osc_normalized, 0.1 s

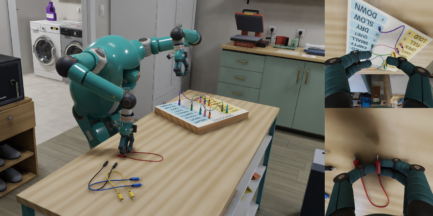R 454 -477 0, 2 -9 -100, -26 96 -9, 8, tips 0 -14 130, 12 11 131, -12 11 131. L 433 105 225, 25 1 -97, 0 100 1, 29, tips 0 24 130, 12 -23 131, -12 -23 131. Base. Camera 1202 -1532 705, -45 82 -35, 87 50 6

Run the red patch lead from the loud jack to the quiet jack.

[0.000, 0.000, 0.000, 0.000, 0.000, 0.000, 0.89, 0.000, 0.014, -0.011, 0.000, 0.000, 0.000, 0.000, 0.000, 0.000, 0.000, 0.000, 0.000, 0.000, 0.000, 0.000, 0.54, 0.000, 0.000, 0.000, 0.000, 0.000, 0.000, 0.000, 0.000, 0.000, 0.000, 0.000, 0.000]
